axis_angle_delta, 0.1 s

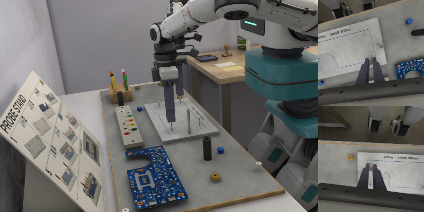R 374 -130 73, 0 0 -100, 0 100 0, 12. L 443 106 73, 0 0 -100, 0 100 0, 12. Base. Camera 550 1031 461, -7 -93 -35, -99 11 -9

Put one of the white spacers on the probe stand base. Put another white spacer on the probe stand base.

right position: 0.0 0.0 -0.2; gripper: 0.0
left position: 0.0 0.0 -0.2; gripper: 0.0
base: 0.0 0.0 0.0
